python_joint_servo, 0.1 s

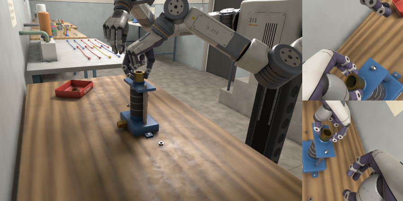R joints 77 38 -49 79 77 -83 -10, 660 -212 996, 0 0 -100, 74 67 0, 26, tips 15 27 124, 24 67 125, 6 67 125, -10 40 66, -21 39 60. L joints 72 3 -50 71 41 -83 24, 674 -51 940, -1 -2 -100, -90 43 0, 25, tips 15 -27 124, 24 -67 125, 6 -67 124, -10 -43 56, -22 -42 50. Torso joints 593. Base. Camera 1021 542 1136, -51 -77 -38, -84 55 3
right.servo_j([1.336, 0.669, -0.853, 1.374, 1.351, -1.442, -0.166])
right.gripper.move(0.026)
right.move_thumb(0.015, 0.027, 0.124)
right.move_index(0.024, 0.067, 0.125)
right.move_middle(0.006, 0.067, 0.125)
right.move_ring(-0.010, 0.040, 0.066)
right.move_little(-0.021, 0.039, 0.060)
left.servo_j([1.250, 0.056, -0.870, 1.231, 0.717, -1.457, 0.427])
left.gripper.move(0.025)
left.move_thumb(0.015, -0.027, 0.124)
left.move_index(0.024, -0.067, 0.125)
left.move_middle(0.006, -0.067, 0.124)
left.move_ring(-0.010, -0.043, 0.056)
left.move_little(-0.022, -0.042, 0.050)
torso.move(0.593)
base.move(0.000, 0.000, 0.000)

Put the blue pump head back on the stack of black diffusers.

right.servo_j([1.336, 0.670, -0.853, 1.375, 1.351, -1.443, -0.165])
left.servo_j([1.257, 0.054, -0.868, 1.229, 0.720, -1.465, 0.426])
left.gripper.move(0.029)
left.move_thumb(0.015, -0.024, 0.124)
left.move_index(0.024, -0.070, 0.125)
left.move_middle(0.007, -0.070, 0.124)
left.move_ring(-0.010, -0.043, 0.055)
left.move_little(-0.021, -0.042, 0.050)
